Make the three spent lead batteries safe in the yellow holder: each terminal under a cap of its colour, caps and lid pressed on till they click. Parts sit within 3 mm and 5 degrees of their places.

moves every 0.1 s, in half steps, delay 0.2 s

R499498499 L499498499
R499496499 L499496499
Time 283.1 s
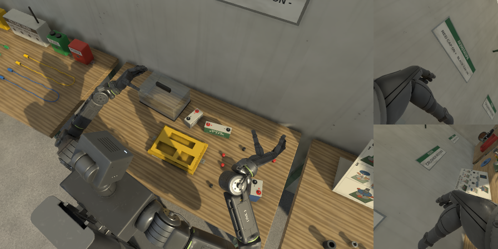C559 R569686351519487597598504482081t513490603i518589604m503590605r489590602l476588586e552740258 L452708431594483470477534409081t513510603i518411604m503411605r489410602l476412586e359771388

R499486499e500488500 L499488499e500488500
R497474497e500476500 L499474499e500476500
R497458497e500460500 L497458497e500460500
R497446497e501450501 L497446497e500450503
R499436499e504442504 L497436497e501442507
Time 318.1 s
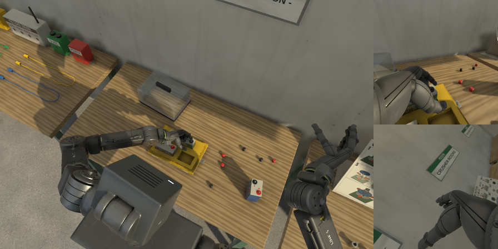C559 R597642333503487599600504498081t513490603i518589604m503590605r489590602l476588586e595695238 L504765378558574466447502415024t512486604i513434605m505464563r492466556l482467550e394720353

L567528378499508498500t500501500i500501500e552566452
L562538386499508498500t501492499i501509499m500500499r500500499l500500499
L555550398497506499500t500498500i500501500m500499500r500501500l501500500
L543556422497506499500t500493499i500506499m500500499r500500499l500500499
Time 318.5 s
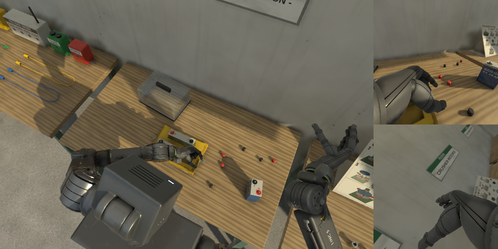C559 R598642333503487599600504498081t513490603i518589604m503590605r489590602l476588586e595695238 L516769358557573462444501417021t512485604i513438605m505464563r492466556l482467550e402732345

L525556450t500502501i500497501m500500501r500500501l500500501
L511544476500504500500
L501526490
Lt500501500
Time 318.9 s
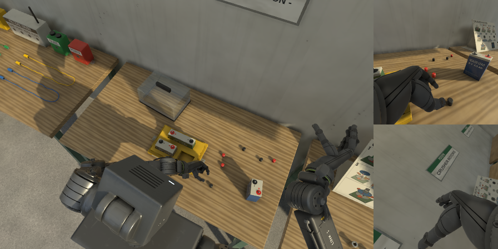C559 R598642333503487599600504498081t513490603i518589604m503590605r489590602l476588586e595695238 L523778346556572460441500419016t513481604i513441605m505464562r492466555l482467550e409740337

Li499500500
Lr500500499
hold
hold
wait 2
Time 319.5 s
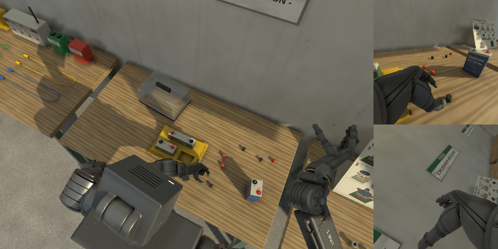C559 R598642333503487599600504498081t513490603i518589604m503590605r489590602l476588586e595695238 L523780346555573459441500420019t513482605i512439606m505464563r492466555l482467550e410740336

hold
L498500501
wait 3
L505510492499500498500
L514522484
L521532477
L525534477
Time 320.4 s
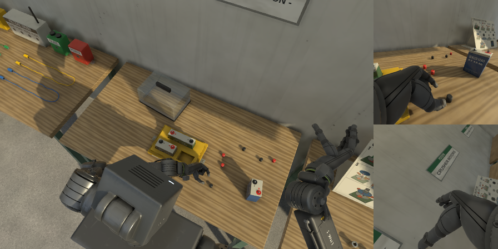C559 R598642333503487599600504498081t513490603i518589604m503590605r489590602l476588586e595695238 L523780346555572459441500420019t513482605i512439606m505464563r492466555l482467550e410741336

L523530480
L520524483
L511516488
hold
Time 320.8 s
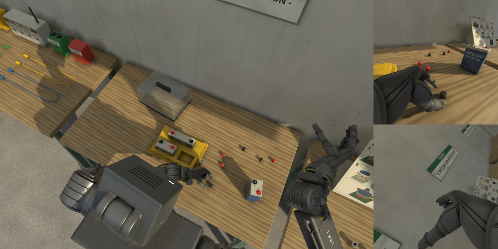C559 R598642333503487599600504498081t513490603i518589604m503590605r489590602l476588586e595695238 L527786342556572459440500420019t513482605i512439606m505464563r492466555l482467550e414743333

hold
Lt500497500i500505500
Lt500494500i500507500
Li500507500
